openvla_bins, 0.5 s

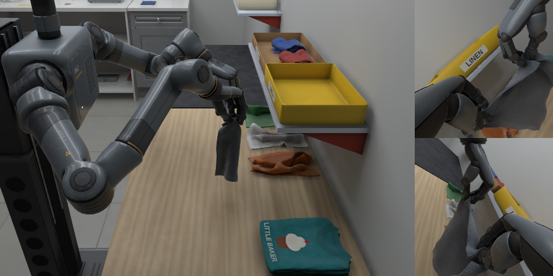R 68 -50 1069, 26 83 50, 62 -54 57, 0, tips 16 43 122, 24 57 125, 6 58 125, -13 50 121. L 67 -123 1207, 21 88 42, -91 3 41, 0, tips 17 -43 122, 24 -56 125, 6 -53 124, -13 -50 121. Base. Camera 782, 0 -86 -51

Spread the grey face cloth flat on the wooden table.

128 128 128 128 128 128 0 128 128 128 128 128 128 128 128 128 128 128 128 129 127 128 129 129 128 0 128 128 128 128 128 128 128 128 128 128 128 128 128 128 128
